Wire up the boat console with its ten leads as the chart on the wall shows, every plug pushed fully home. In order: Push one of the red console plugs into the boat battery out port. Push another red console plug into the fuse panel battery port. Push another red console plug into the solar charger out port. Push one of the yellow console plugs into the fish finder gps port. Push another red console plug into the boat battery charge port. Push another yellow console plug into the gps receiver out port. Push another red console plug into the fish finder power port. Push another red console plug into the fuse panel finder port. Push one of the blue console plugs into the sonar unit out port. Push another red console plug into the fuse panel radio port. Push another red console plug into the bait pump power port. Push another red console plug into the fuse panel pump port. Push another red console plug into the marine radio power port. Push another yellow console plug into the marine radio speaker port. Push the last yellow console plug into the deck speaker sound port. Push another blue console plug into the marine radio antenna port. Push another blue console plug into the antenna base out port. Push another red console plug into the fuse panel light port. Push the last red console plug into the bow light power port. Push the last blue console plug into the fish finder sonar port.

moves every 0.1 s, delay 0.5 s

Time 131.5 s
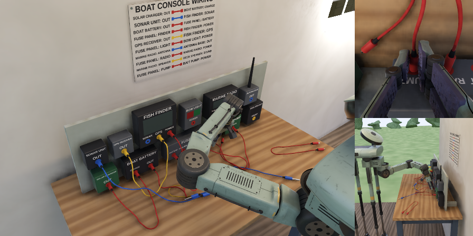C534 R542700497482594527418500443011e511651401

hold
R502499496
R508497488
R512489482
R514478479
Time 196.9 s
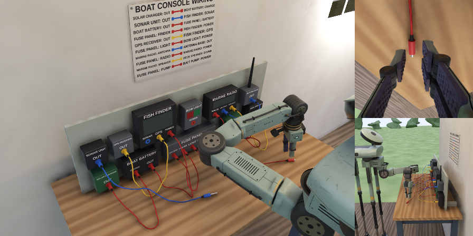C534 R622697475520598510494491599023e529657432

R501516500
R500512500
R500508500
hold
R500502500
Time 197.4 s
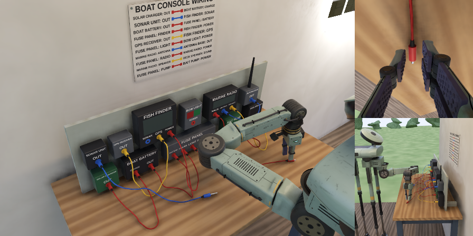C534 R622704475520597510493491599023e529662432

hold
hold
R500502500500500501477
hold
R500502500500500500500
hold
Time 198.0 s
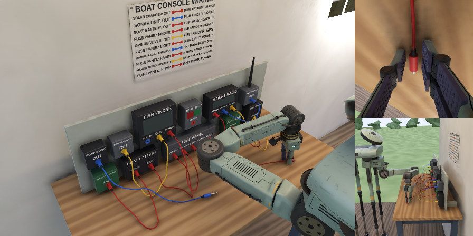C534 R622708475520597510492491599022e529664431

hold
R500501499
hold
hold
R499497499
R496489498
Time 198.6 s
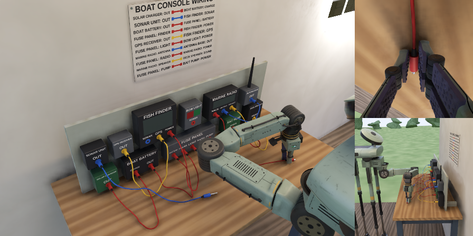C534 R622708475520597511492491599012e529664432

R491479497500498500500e494488494
R484472495500494500500
R474467493499489500500
R465463491499484500500e481480474
R459460489499480500500e478477467
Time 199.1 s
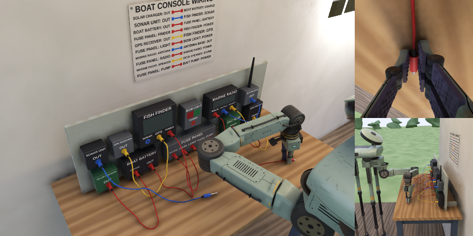C534 R622708475520597510492491599011e529664431

R456461487498478500500e479479464
R454465488498476499500e481482462
R450468488498474499500e482484459
R446471488498473500500e483486456
R444476488499472500500e486488455
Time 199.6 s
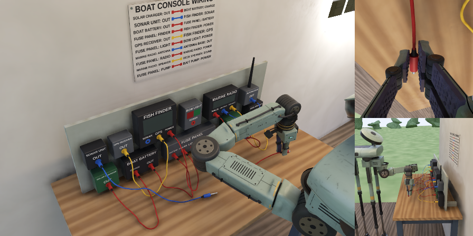C534 R608690471518597514472491596011e520653419

R444480489499472500500e489480449
R442481489499471499500e493475445
R442483491499470499500e497482454
R441485495499466499500e500485463
R446490502499462499500e503484476
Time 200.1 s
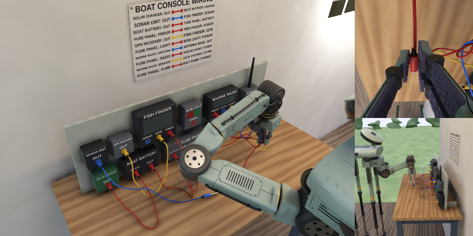C534 R581672465512597519431494572011e510646396

R453497508500460499500e504485486
R461503515500460500500e505484497
R467507520501461500500e505487508
R472508523501465500500e502496516
R475508524501472500500e502499520
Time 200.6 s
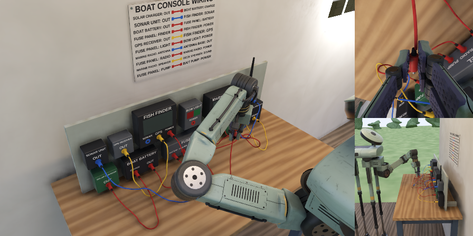C534 R549663461502598521402498521011e508636373

R480507523501482500500e502499518
R486504519501492500500e501501513
R493502513e501500509
R497502506e500501504
hold
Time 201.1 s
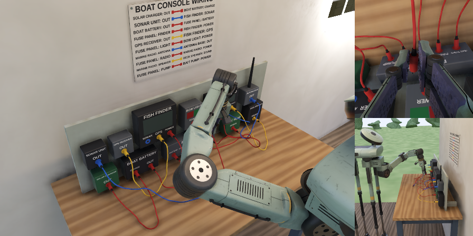C534 R530665470490598518412500453011e510631378

R501500500
hold
hold
hold
R498500505499499499500
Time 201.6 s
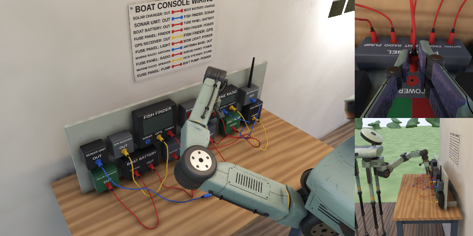C534 R524667477488598518418500443011e510631382

R495500510498499499500
R495500510
R496500507
R496499505
R497500505
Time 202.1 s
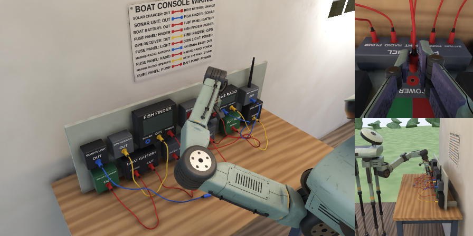C534 R525667477488598518418500443011e510631383

R497500505
R496500506
R495500507
R495500508
hold
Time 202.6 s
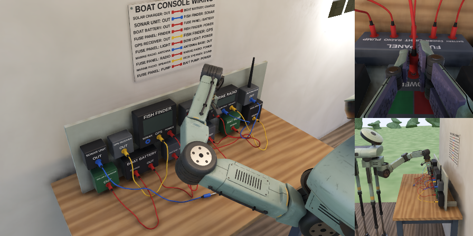C534 R522667481489598515418500442011e511631387

hold
R500500501
R502500498
R502500497
hold
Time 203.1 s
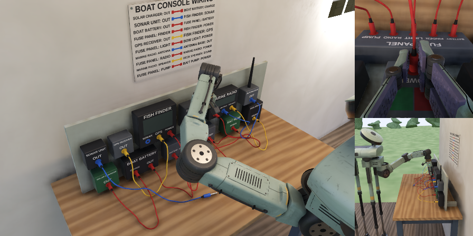C534 R521666483489598515418500442011e512631389

hold
R502500498499500499511
hold
hold
hold
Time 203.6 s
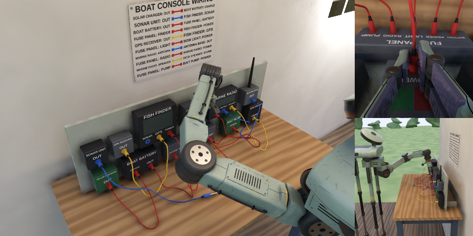C534 R521667483488598517419500442011e511632388

R502498496
R507494489e501493491
R512487483
R515479478
R519472471500504500500
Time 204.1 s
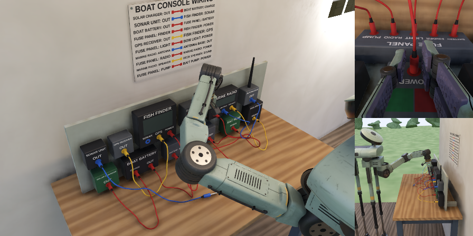C534 R522667482489598516419500442023e511632388

R523470464500509500500e502489475
R520480460499519501500e498499470
R510499460499531501500e492518469
R500511462499539501500e492523463
R494514467499540501500e498514460
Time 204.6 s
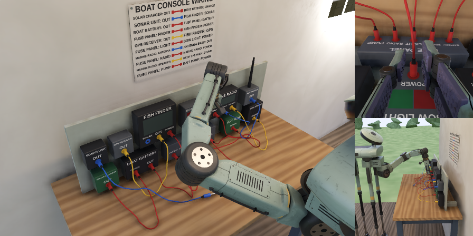C534 R527660474489598516418500443022e512627380

R493513468499541502500e500513461
R493513468499541502500e502513462
R492513470500540501500e503515466
R492514469500541501500e505514466
R492520469501541501500e507514466
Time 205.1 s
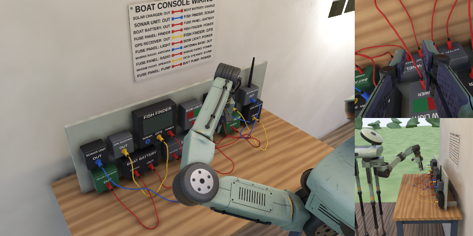C534 R533656453495598521401497489023e509633360

R492528470501540501500e505523471
R493539475501535501500e505525475
R493550483501527501500e504529480
R495550490500517501500e502530487
R497544494500511500500e501529493
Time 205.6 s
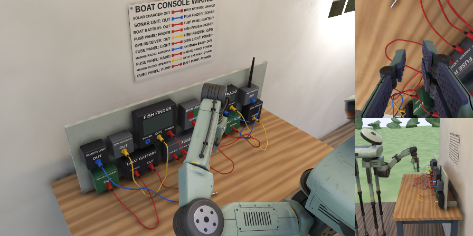C534 R529663436508598520422494562022e511641340

R497535496500507500500e501524494
R498524497500504501500e501516496
R499515498500503501500e501507497
R499506500
hold
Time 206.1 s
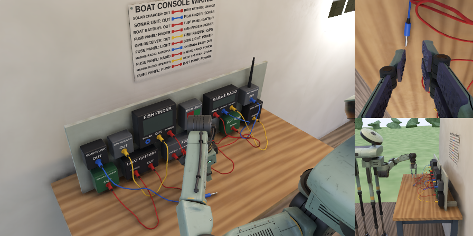C534 R525687426516597516462492592023e513658331

hold
R506500501
R511502502500501500500
R511509502500502500500
R508516502
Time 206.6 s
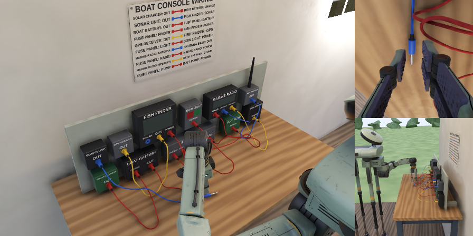C534 R524697425517597515468491594023e513662329

R504519501
R501519500
R500516500
R499512500
R496506498e502501496
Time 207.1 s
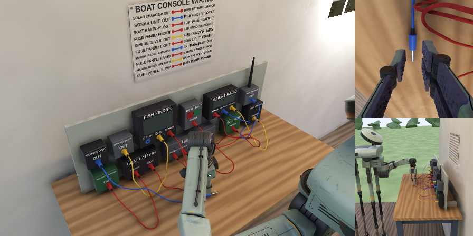C534 R528700426517598514470491595023e513664330

R492502497e502498496
R491501497
R493502498
R495502498
hold
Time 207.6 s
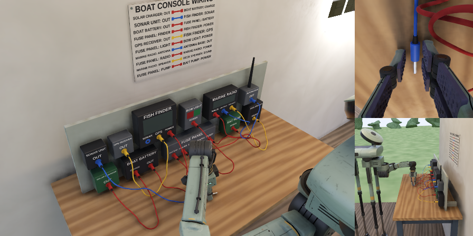C534 R528708426517597514470491595022e514668329

hold
hold
R498502500
R498502500500499500500
R498502500
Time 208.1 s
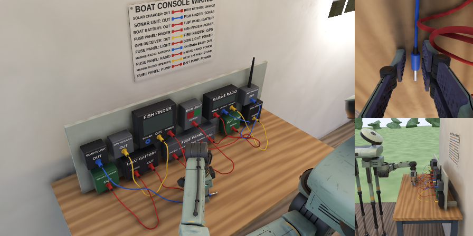C534 R525708425517597514470491595022e514668328

R498502500500500500477
hold
hold
hold
hold
hold
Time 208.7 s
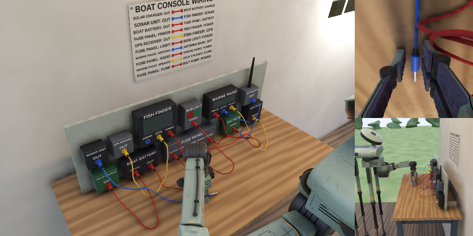C534 R525708425518597514469492595022e514669328

hold
hold
R501500498
R501492498
R501482498500499500500
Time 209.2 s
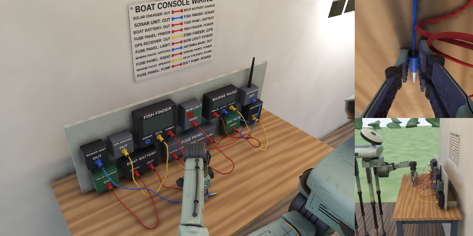C534 R524708425517597515469491595012e514669328

R500470496500493500500e501481496
R499460494499485500500
R496449492499475499500e505466493
R490444492499467498500e509459490
R477445494499462498500e510457493
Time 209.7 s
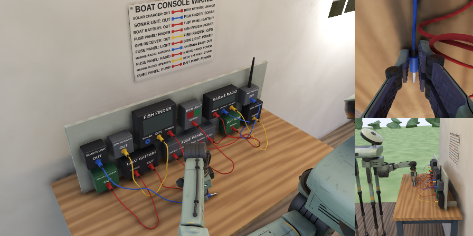C534 R525706425517597515469491595011e514667328

R465451499499461498500e508460500
R455458504499459498500e506461506
R451466508499458498500e505463511
R454476513500458499500e503467516
R459487519500457499500e501472519
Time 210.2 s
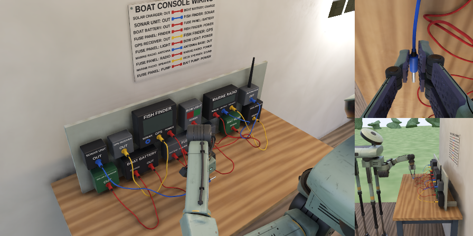C534 R521680421510598519432493573011e518647323

R466501523500457499500e492488524
R471510527501459500500e488498527
R475514529501466500500e488501528
R478512528501475500500e486507530
R483508523501486500500e487510525
